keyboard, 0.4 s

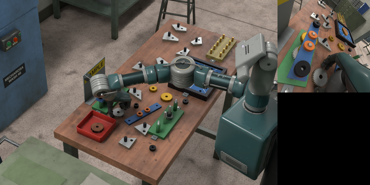R -45 1322 1433, 0 100 -2, 72 1 69, 56, tips 15 11 125, 24 82 125, 7 82 126, -10 41 65, -21 39 59. Base. Camera 1347, 2 65 76, 100 -3 0

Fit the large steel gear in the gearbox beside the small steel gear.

> f7 x27 thumb 1 18 -3 index -1 -9 -1 middle -1 -8 -3 ring 0 0 -3 little 0 0 -2
